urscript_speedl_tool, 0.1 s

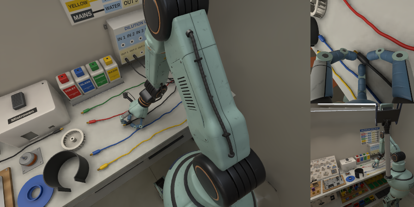R -136 687 316, -55 79 -28, 70 62 36, 26, tips 0 -21 133, 18 9 132, -19 10 132. Base. Head -32 58. Camera 695, 0 85 53, 100 0 0

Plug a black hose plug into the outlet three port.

speedl(in_tool([0.000, 0.000, 0.000, 0.00, 0.00, 0.00]), a=5)
rq_move(207)
set_thumb([0.000, 0.000, 0.000])
set_index([0.006, 0.010, 0.007])
set_middle([0.000, 0.000, 0.000])
set_base([0.000, 0.000, 0.00])
set_head([0.00, 0.00])
